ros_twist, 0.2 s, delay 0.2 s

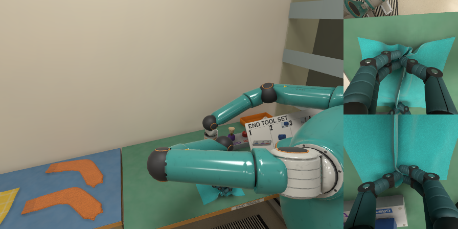R 484 75 822, 1 1 -100, 47 88 1, 0, tips 0 -8 141, 12 4 144, -12 7 144. L 325 156 823, 0 -1 -100, 47 88 -1, 0, tips 0 6 141, 12 -7 145, -12 -6 144. Base. Camera -103 650 1535, 75 -48 -46, -58 -81 -10

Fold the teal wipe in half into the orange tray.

right_twist: {linear: {x: -0.005, y: -0.002, z: 0.031}, angular: {x: -0.01, y: 0.02, z: 0.00}}
right_gripper: {position: 0.000}
right_thumb: {thumb_x: 0.000, thumb_y: 0.000, thumb_z: 0.000}
right_index: {index_x: 0.000, index_y: 0.000, index_z: 0.000}
right_middle: {middle_x: 0.000, middle_y: 0.000, middle_z: 0.000}
left_twist: {linear: {x: 0.000, y: 0.002, z: 0.033}, angular: {x: 0.02, y: 0.01, z: 0.00}}
left_gripper: {position: 0.000}
left_thumb: {thumb_x: 0.000, thumb_y: 0.000, thumb_z: 0.000}
left_index: {index_x: 0.000, index_y: 0.000, index_z: 0.000}
left_middle: {middle_x: 0.000, middle_y: 0.000, middle_z: 0.000}
cmd_vel: {linear: {x: 0.000, y: 0.000}, angular: {z: 0.00}}
